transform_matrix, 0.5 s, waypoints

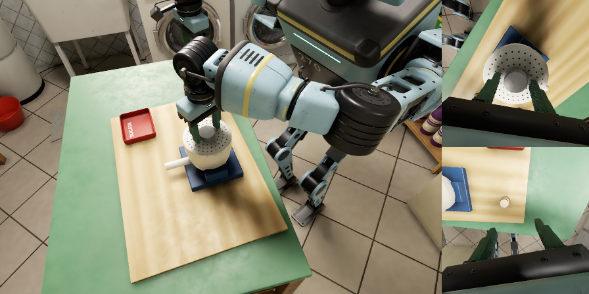R 429 -217 1054, 1 0 -100, 0 -100 0, 72. L 538 11 996, -1 1 -100, 99 15 -1, 56. Base. Camera 752 424 1536, -32 -52 -80, -83 56 -4
right matrix: 1.000 -0.002 0.007 0.429 -0.002 -1.000 -0.002 -0.217 0.007 0.002 -1.000 1.054; gripper: 0.072
left matrix: -0.145 0.989 -0.007 0.538 0.989 0.145 0.009 0.011 0.010 -0.006 -1.000 0.996; gripper: 0.056
base: 0.000 0.000 0.000

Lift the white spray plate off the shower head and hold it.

right matrix: 1.000 -0.002 0.002 0.429 -0.002 -1.000 0.003 -0.217 0.002 -0.003 -1.000 1.054
left matrix: -0.148 0.989 -0.008 0.538 0.989 0.148 0.007 0.011 0.008 -0.007 -1.000 0.996; gripper: 0.034
